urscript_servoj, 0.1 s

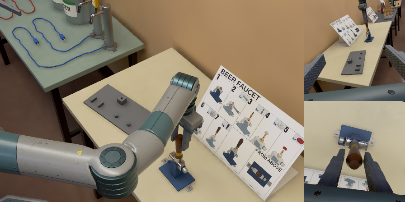R joints 95 54 -97 83 -87 87 -157, 661 -440 205, 0 0 -100, -9 100 0, 41. L joints -22 50 43 124 129 -69 122, 408 357 329, 43 -89 -16, -90 -42 -9, 128. Torso joints 807. Base. Camera 143 -991 1209, 40 55 -73, 81 -59 0
servoj([1.6555, 0.9498, -1.7003, 1.4456, -1.5189, 1.5146, -2.7404]) # right
rq_move(173) # right
servoj([-0.3809, 0.8654, 0.7449, 2.1728, 2.2552, -1.2095, 2.1327]) # left
rq_move(0) # left
set_torso([0.807])
set_base([0.000, 0.000, 0.0000])

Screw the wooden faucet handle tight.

servoj([1.6714, 0.9472, -1.7272, 1.4426, -1.5088, 1.5032, -2.8725]) # right
servoj([-0.3812, 0.8647, 0.7445, 2.1725, 2.2549, -1.2098, 2.1316]) # left
